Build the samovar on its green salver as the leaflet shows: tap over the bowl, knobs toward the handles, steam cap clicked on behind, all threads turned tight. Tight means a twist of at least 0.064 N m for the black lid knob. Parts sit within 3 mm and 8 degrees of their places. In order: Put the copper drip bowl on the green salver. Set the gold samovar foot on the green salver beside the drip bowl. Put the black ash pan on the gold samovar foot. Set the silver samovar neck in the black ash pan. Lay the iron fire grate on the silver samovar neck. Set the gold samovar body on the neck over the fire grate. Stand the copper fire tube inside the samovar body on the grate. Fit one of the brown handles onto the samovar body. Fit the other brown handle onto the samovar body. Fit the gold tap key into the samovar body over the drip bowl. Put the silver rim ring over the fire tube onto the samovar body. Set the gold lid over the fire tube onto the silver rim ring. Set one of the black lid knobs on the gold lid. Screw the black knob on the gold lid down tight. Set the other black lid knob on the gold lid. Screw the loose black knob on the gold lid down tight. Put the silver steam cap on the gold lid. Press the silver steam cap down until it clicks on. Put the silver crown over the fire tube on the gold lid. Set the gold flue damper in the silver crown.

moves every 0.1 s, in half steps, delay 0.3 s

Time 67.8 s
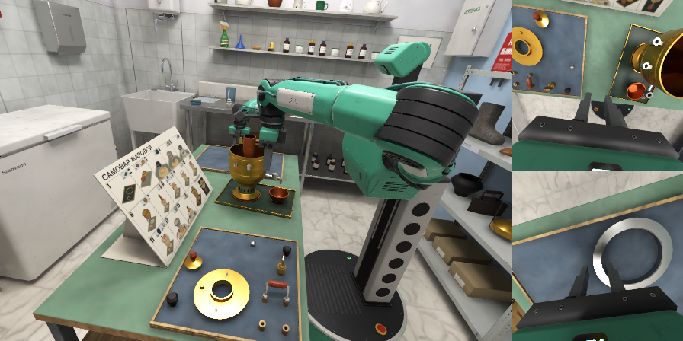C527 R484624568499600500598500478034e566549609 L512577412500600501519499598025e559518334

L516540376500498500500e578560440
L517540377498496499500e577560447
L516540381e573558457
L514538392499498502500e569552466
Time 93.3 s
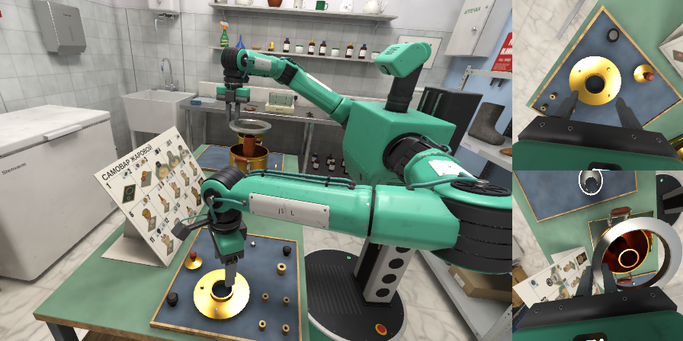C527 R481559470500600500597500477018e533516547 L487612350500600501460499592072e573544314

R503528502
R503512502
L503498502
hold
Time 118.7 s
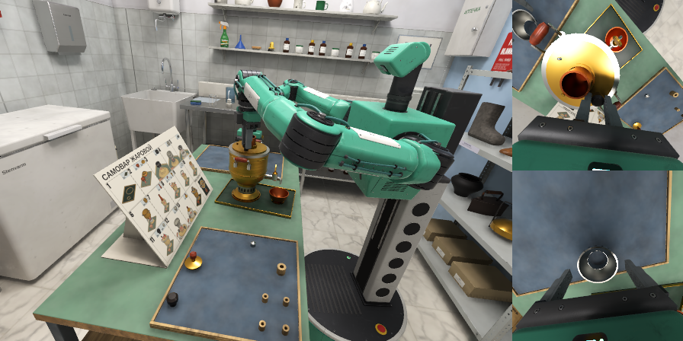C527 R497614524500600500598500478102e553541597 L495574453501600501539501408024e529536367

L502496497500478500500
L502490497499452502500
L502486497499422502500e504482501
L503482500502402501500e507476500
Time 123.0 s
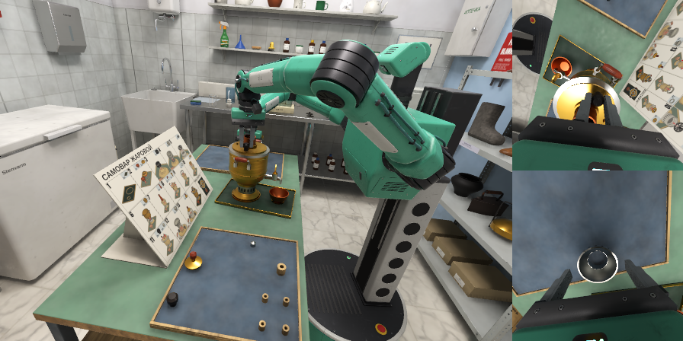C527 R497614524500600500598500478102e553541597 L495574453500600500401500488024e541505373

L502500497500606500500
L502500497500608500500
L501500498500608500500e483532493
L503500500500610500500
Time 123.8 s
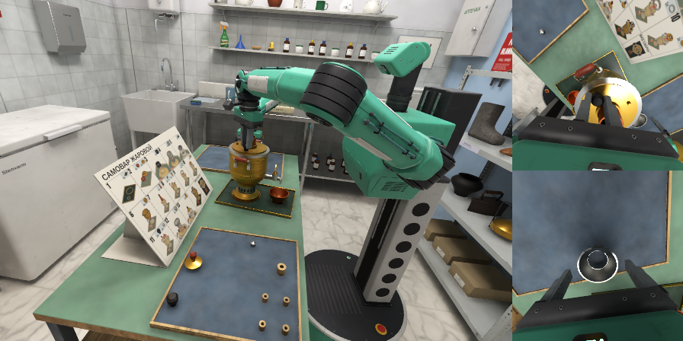C527 R497614524500600500598500478102e553541597 L495574453500600500441500581024e536515369

L502500497498608499500e488528499
L501500498500610500500
L503500500500610500500e490524500
L503500500500608500500
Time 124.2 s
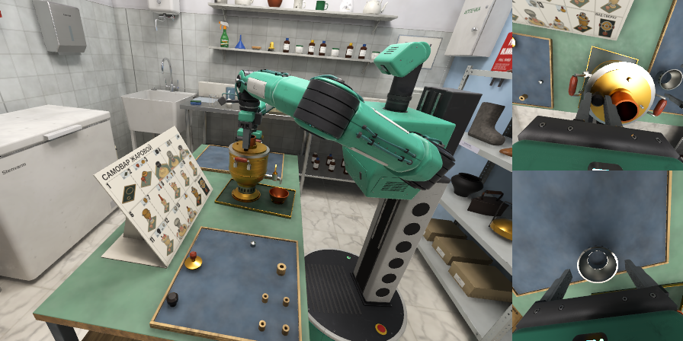C527 R497614524500600500598500478102e553541597 L495574453499600500517500599024e534521368

L503500500500608500500
L503500500499608502500e491526499
L503500500499610502500
L503500500500610500500e492518504
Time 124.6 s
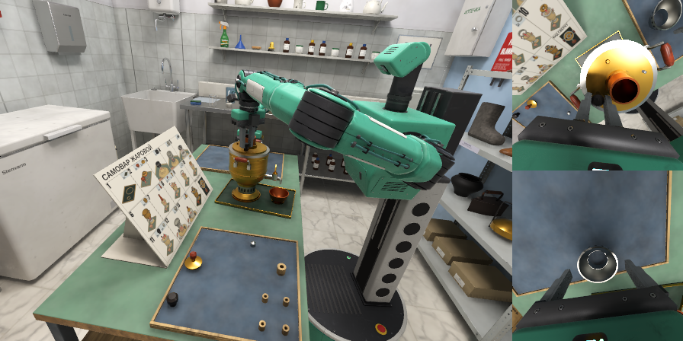C527 R497614524500600500598500478102e553541597 L495574453499600500587500549024e532526367

L503500500500608500500
L503500500500608500500
L503500500500610500500e492522504
L503500500500592500500
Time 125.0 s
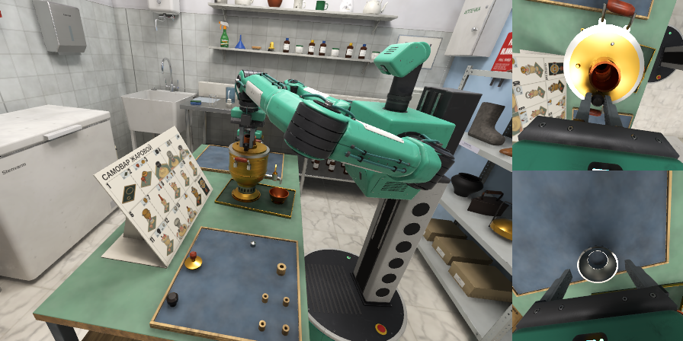C527 R497614524500600500598500478102e553541597 L495574453499600501596501472024e530531367

L503500500500552500500
hold
hold
L503500500500500500510
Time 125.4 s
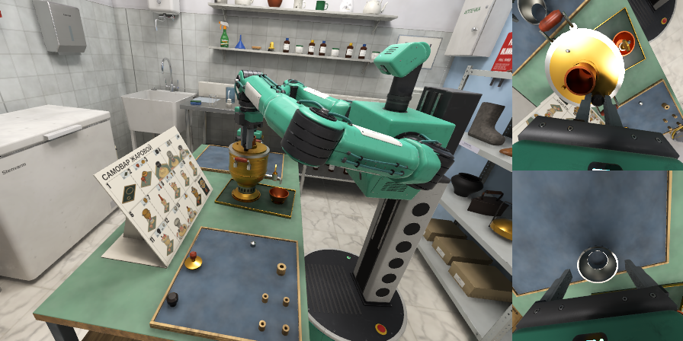C527 R497614524500600500598500478102e553541597 L495575453500600501556501417024e529534367

L501500498500500500507
L501498498500498500500
L501494498500478500500
L503488500500452500500
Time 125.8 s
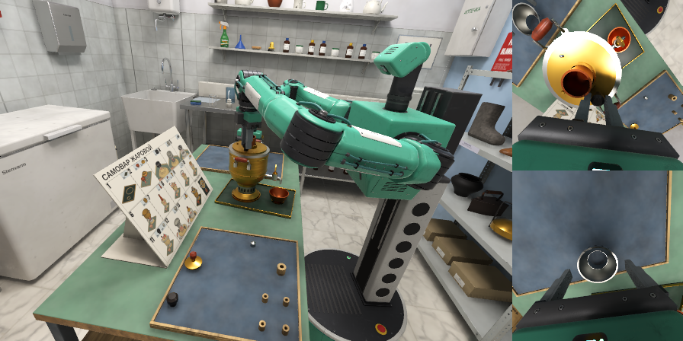C527 R497614524500600500598500478102e553541597 L495575453500600501544501410034e529535367

L504484498500424500500e505478504
L502482497499402502500e508470503
L501480498499392502500e508472503
L501480498502392501500e508474503
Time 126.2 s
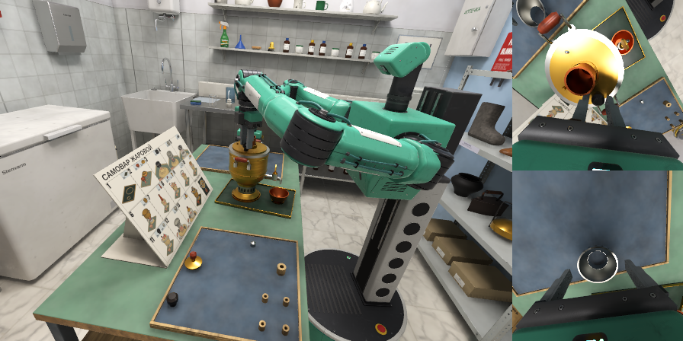C527 R497614524500600500598500478102e553541597 L495574453500600501553501415031e529534367

L501480498502392501500e508472506
L502480497500390500500e510468507
L504484498500390500500
L503488500500392500500
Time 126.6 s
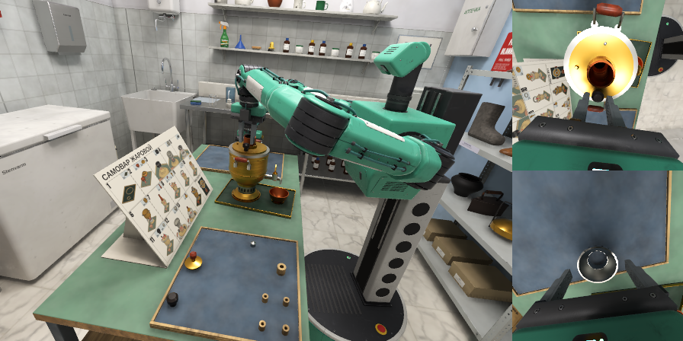C527 R497614524500600500598500478102e553541597 L495570453499600500598501480031e531528367

L501492498500392500500e507476507
L502496497500390500500e510474507
L504498498500390500500
L503498500502392501500e510476507
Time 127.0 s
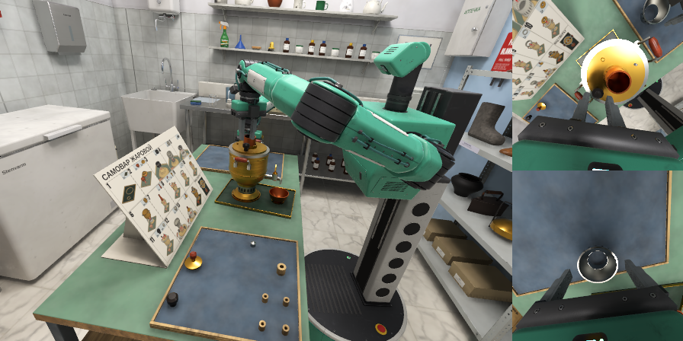C527 R497614524500600500598500478102e553541597 L495567453499600499583501556031e533522368

L501498498502392501500
L503498500502390501500
L503502500500390500500e510476510
L503504500500392500500
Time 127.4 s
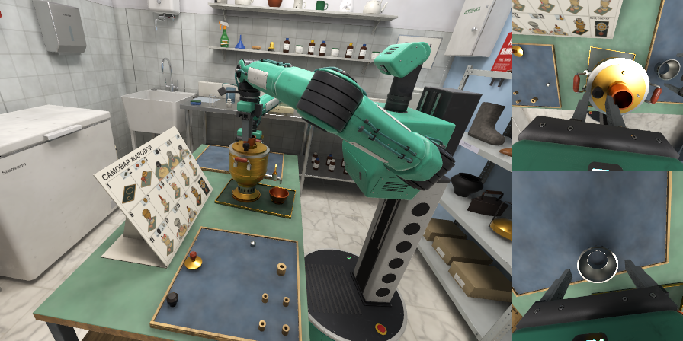C527 R497614524500600500598500478102e553541597 L495567453500600499518501598031e536516369

L504512498502392501500e511476508
L504520498502390501500e511478508
L502524497502390501500e509480511
L501524498502394501500e508480513
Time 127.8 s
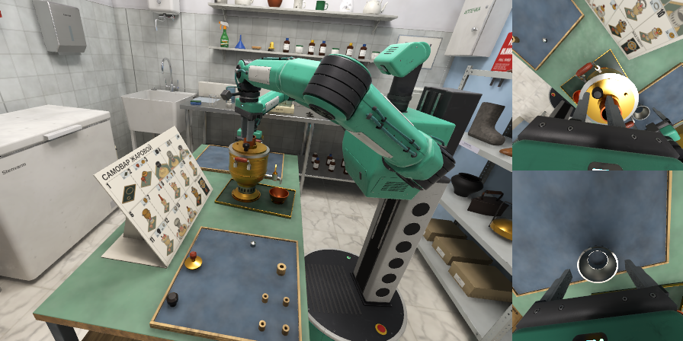C527 R497614524500600500598500478102e553541597 L495567453500600499450501587031e538510371

L501520498500414500500
L503512500500438500500
L503506500502464501500
hold
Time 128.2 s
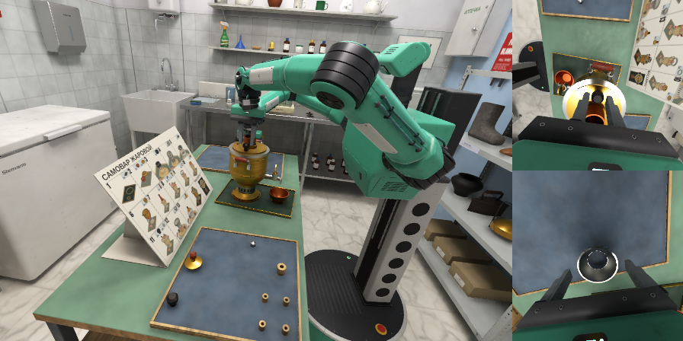C527 R497614524500600500598500478102e553541597 L495572453500600500403500525031e541505372

hold
hold
L501498498500500500490
hold
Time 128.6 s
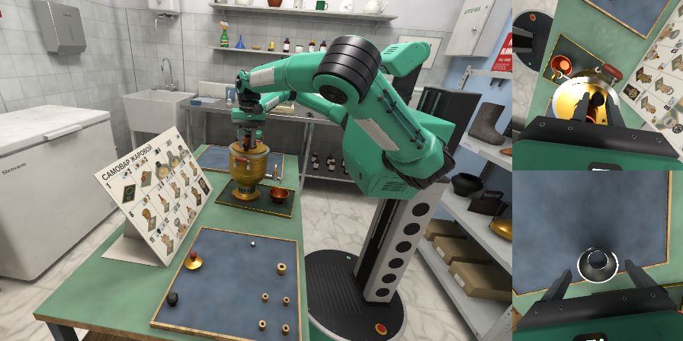C527 R497614524500600500598500478102e553541597 L495575453500600501401500485031e542503373

hold
hold
L501498498500504500496
L503498500500536500500
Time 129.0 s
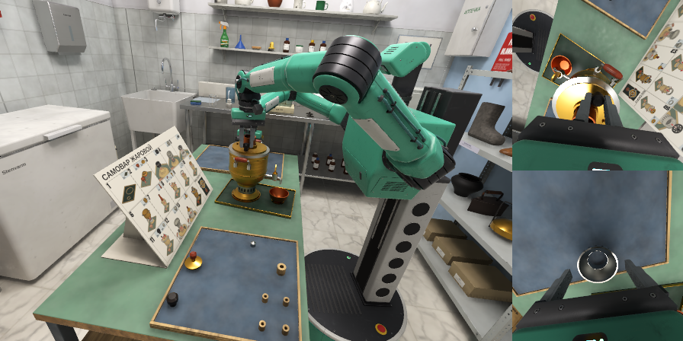C527 R497614524500600500598500478102e553541597 L495575453500600501401500485024e542503373

L504498498500578500500e486524492
L504500498500602500500
L504500498500608500500
L503500500500608500500e481536492
L501500498500610500500
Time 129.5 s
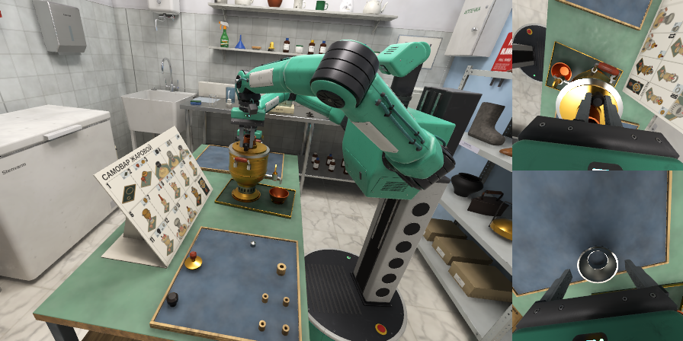C527 R497614524500600500598500478102e553541597 L495575453500600501401500513024e541506372

L503500500500610500500e484532496
L504500498500608500500
L503500500499608502500e487528498
L501500498500610500500
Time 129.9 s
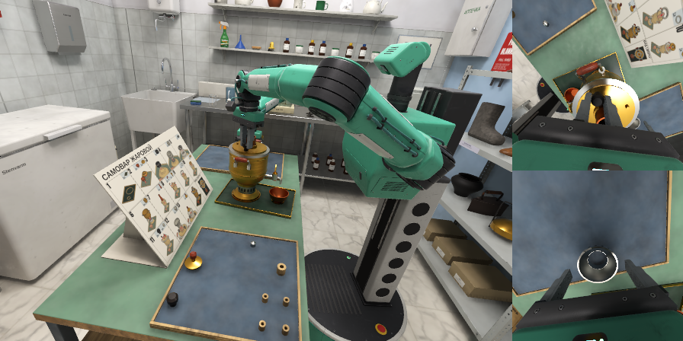C527 R497614524500600500598500478102e553541597 L495575453500600500432500573024e537513370

L501500498500610500500
L501500498500608500500e488526499
L503500500499608502500
L503500500499610502500
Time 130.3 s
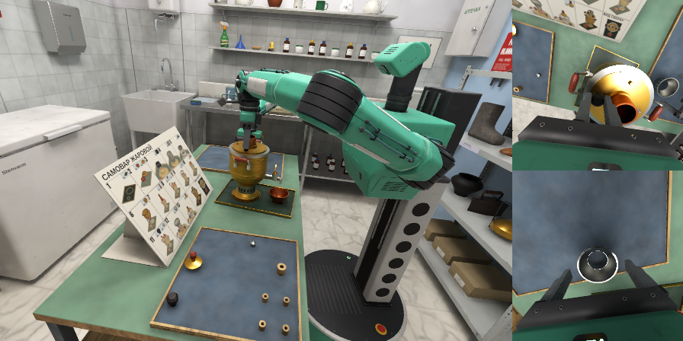C527 R497614524500600500598500478102e553541597 L495575453500600500515500599024e535519368

L504500498498610499500e490524500
L504500498498608499500
L503500500499608502500
L501500498500610500500e491526499
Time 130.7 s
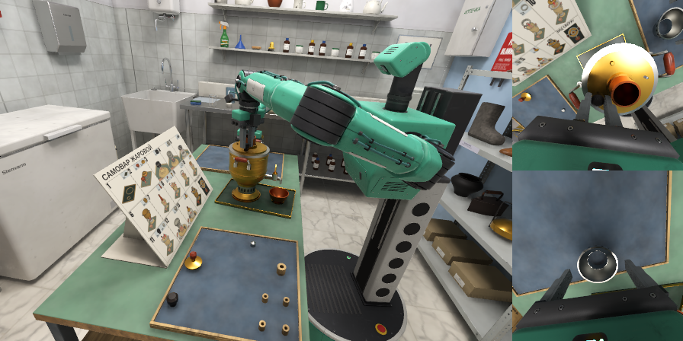C527 R497614524500600500598500478102e553541597 L495575453499600500581501558024e532524367

L501500498500610500500
L503500500500608500500
L503500500500608500500e493520503
L503500500500606500500
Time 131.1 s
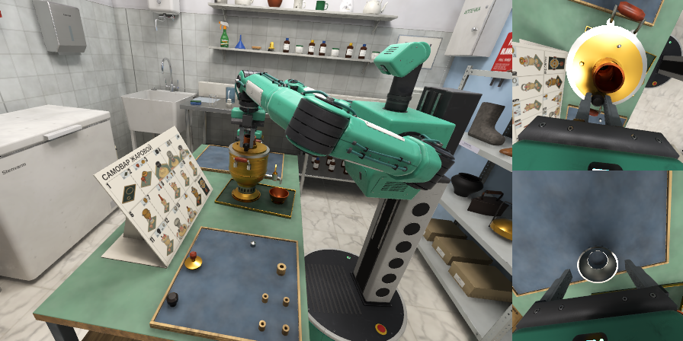C527 R497614524500600500598500478102e553541597 L495575453499600500599501483024e531529367

L503500500500574500500
L503500500500532500500
hold
hold
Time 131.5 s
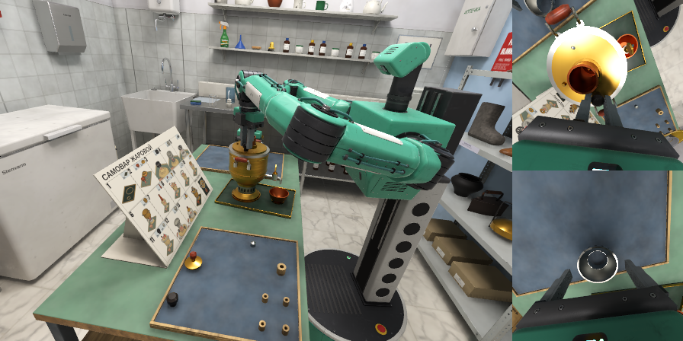C527 R497614524500600500598500478102e553541597 L495575453499600500558501418024e530533367

L503500500500500500510
L503500500500500500507
hold
hold
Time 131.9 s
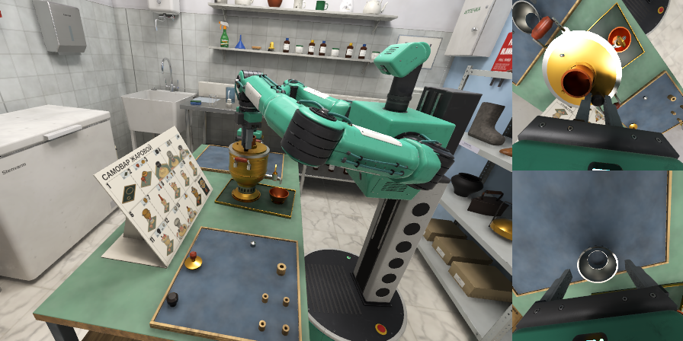C527 R497614524500600500598500478102e553541597 L495575453499600501545501411024e529534367

L502496497500498500500
L502492497500478500500
L501488498500452500500e503484502
L501484498499424502500e505478504
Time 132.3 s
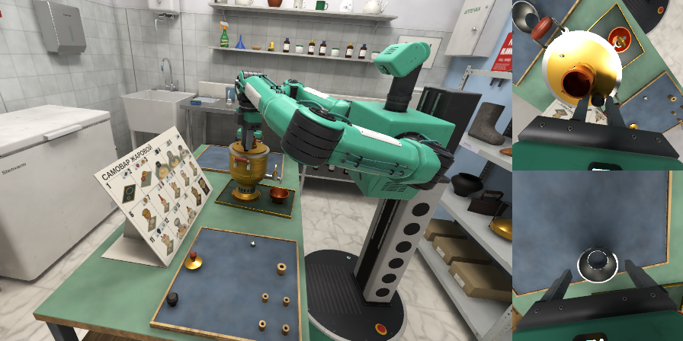C527 R497614524500600500598500478102e553541597 L495575453499600500545501411031e529534367

L501482498499404502500e506474505
L501482498502394501500e506474505
L501480498502390501500e508472506
L502480497500390500500e508474506
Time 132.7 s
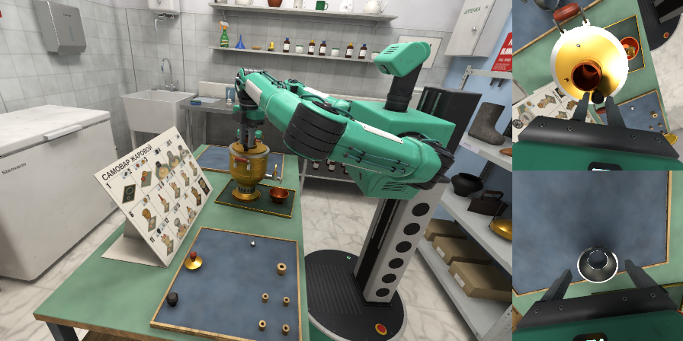C527 R497614524500600500598500478102e553541597 L495573453499600500577501436031e530531367

L504480498500390500500e509472509
L503482500500390500500e509470509
L503486500500392500500e509472509
L502492497500392500500e508476506
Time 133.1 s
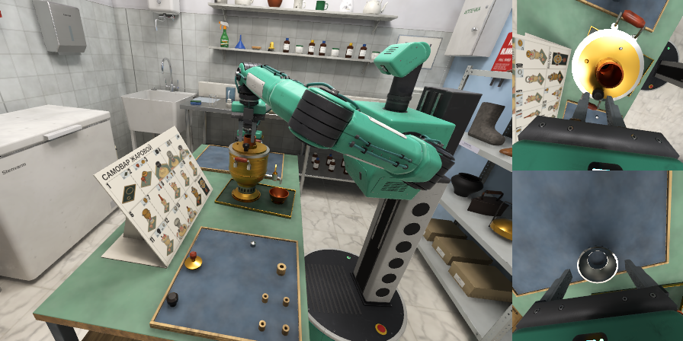C527 R497614524500600500598500478102e553541597 L495569453499600500600501501031e532525368

L502496497500390500500e508478506
L503498500502390501500
L503498500500392503500e510476507
L503500500500392500500
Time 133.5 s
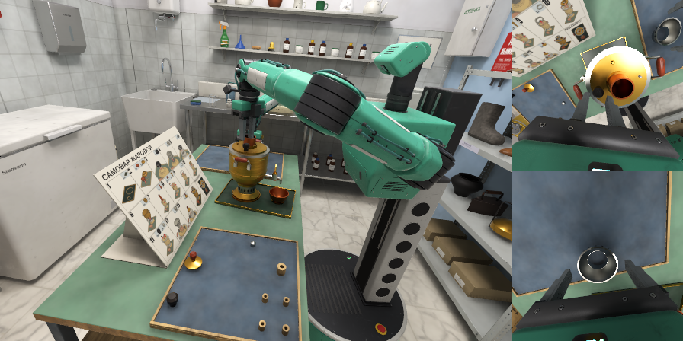C527 R497614524500600500598500478102e553541597 L495567453500600499569501572031e534518369

L503498500500392500500e513474509
L503502500502390501500
L502506497502390501500e514474508
L502514497502392501500
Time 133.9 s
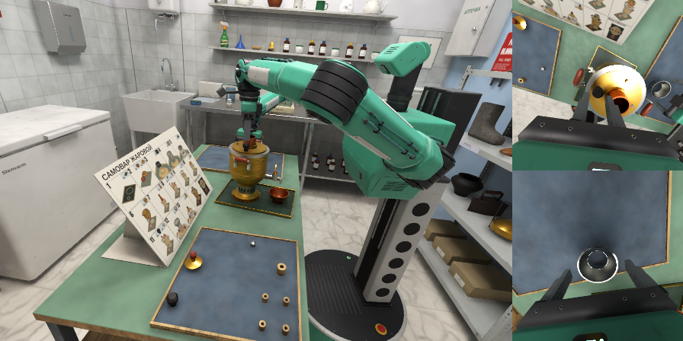C527 R497614524500600500598500478102e553541597 L495567453501600499487501599031e537513370

L502520497500392500500
L503524500500392500500e508478516
L503524500500394500500e510474517
L503518500500412503500e509478514
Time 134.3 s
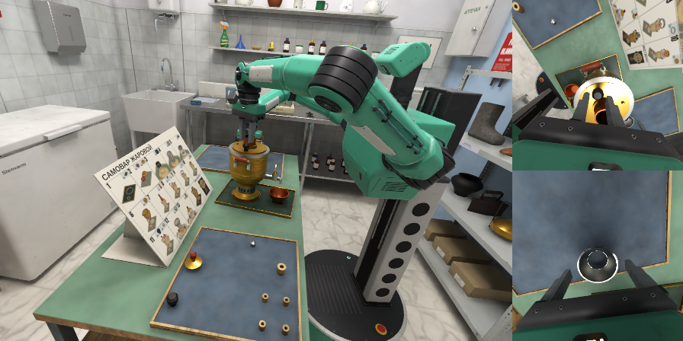C527 R497614524500600500598500478102e553541597 L495569453500600500420500560031e540507371

L502512497500436503500
L502506497500464500500
hold
hold
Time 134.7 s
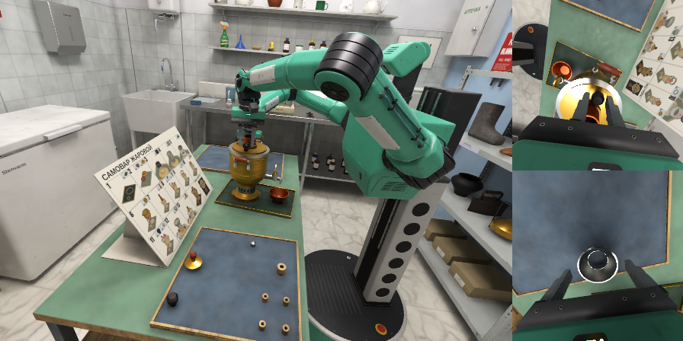C527 R497614524500600500598500478102e553541597 L495574453500600500400500495031e543502374

hold
L501498498502500501490
hold
hold
hold
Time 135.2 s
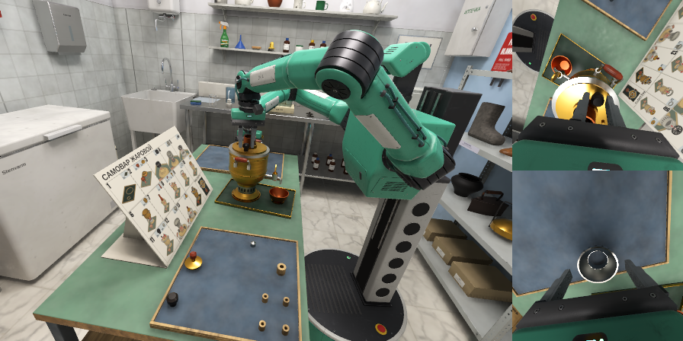C527 R497614524500600500598500478102e553541597 L495575453500600500401500484031e543501374

L503498500500504500496
L503498500500536500500
L503498500497578500500e483526493
L502498497497602500500
L502498497500610500500e481534489
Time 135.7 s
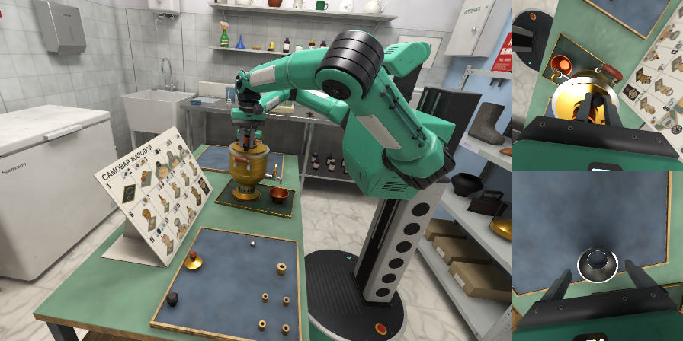C527 R497614524500600500598500478102e553541597 L495575453500600501401500485024e543502374

L502500497500610500500
L503498500500610500500
L503498500500610500500e483534493
L503498500500610500500
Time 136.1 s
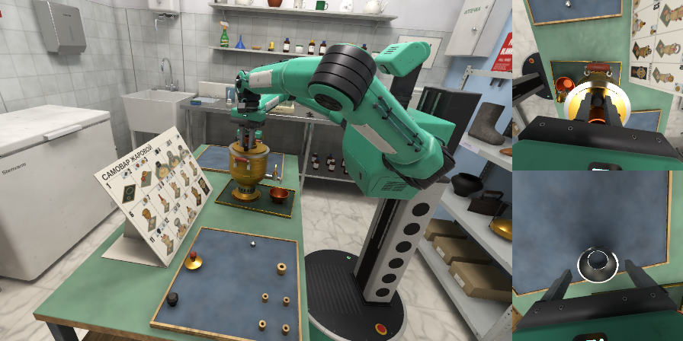C527 R497614524500600500598500478102e553541597 L495575453500600500408500540024e540507371

L503498500500610500500e485530497
L503498500499608502500
L503498500499608502500
L503500500497610500500e487528498
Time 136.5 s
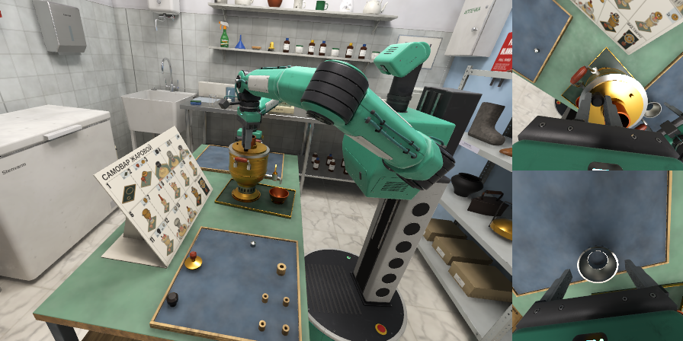C527 R497614524500600500598500478102e553541597 L495575453499600500475500597024e537514369

L503500500498610499500
L503498500498610499500e488526499
L503498500500610500500
L503500500499610502500e491524499
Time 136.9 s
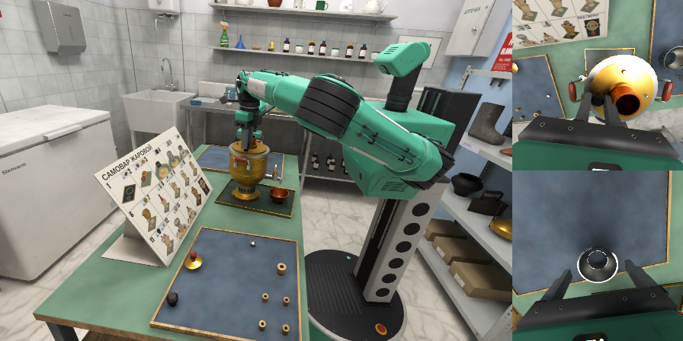C527 R497614524500600500598500478102e553541597 L495575453499600500552501585024e534520368

L504498498499610502500
L504498498500610500500e492522501
L503500500500610500500
L503498500499610502500
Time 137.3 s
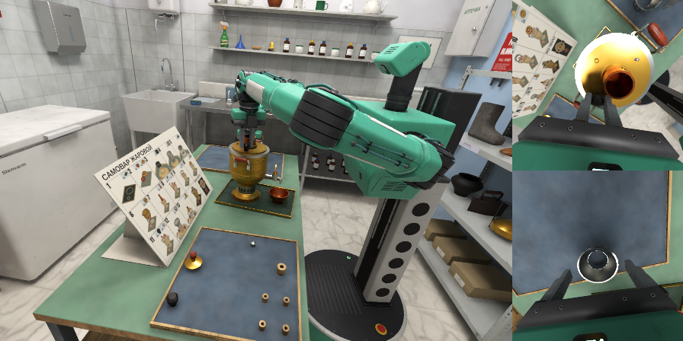C527 R497614524500600500598500478102e553541597 L495575453499600501598501522024e532525367

L503498500499610502500e492522501
L503500500500606500500
L503498500500574500500
hold
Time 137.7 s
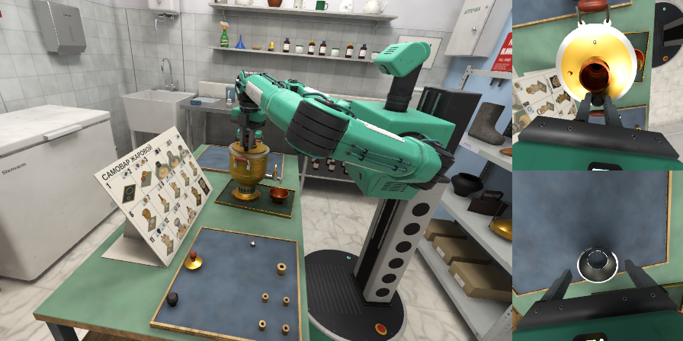C527 R497614524500600500598500478102e553541597 L495575453499600501583501445024e531530367

L504498498500506500500
hold
L503498500500500500510
L503498500500500500507
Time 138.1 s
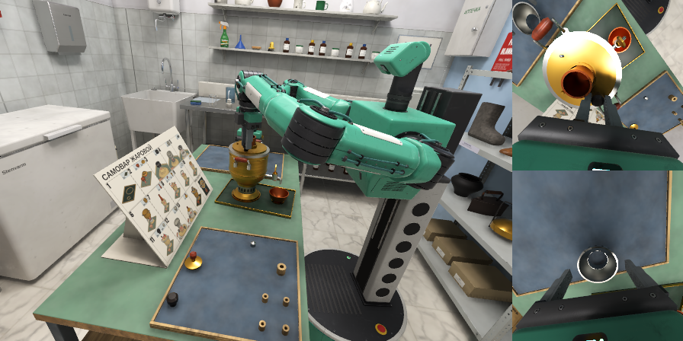C527 R497614524500600500598500478102e553541597 L495575453499600501544501410024e530533367

hold
hold
L501498498500498500500
L501494498500478500500
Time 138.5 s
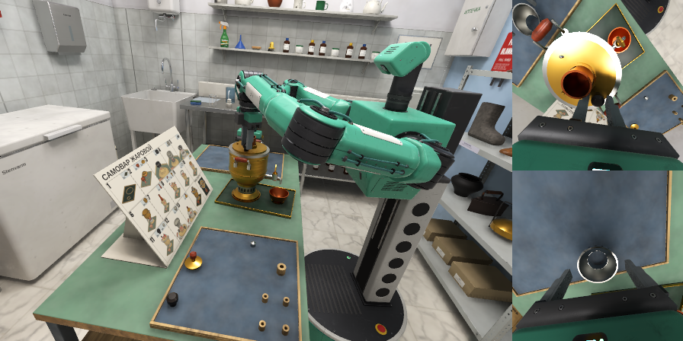C527 R497614524500600500598500478102e553541597 L495575453499600501544501410031e530533367

L500490497500450500500e505482504
L500484497499422502500
L502480497499402502500
L504478498500394500500e508472506
L502480497500390500500e510466507
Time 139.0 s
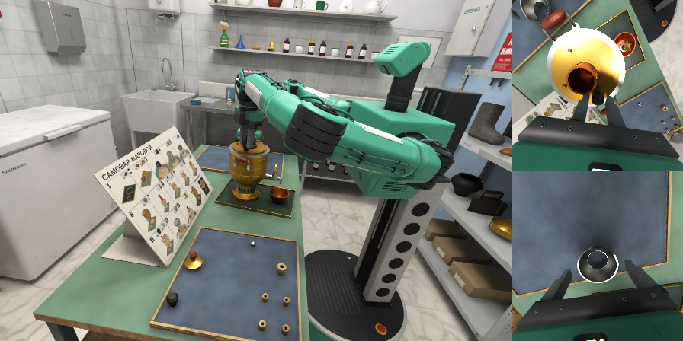C527 R497614524500600500598500478102e553541597 L495574453499600501565501424031e530532367

L501478498502390501500e510468507
L501480498502390501500e508474506
L504484498500390500500e509474509
L504490498500390500500e509474509
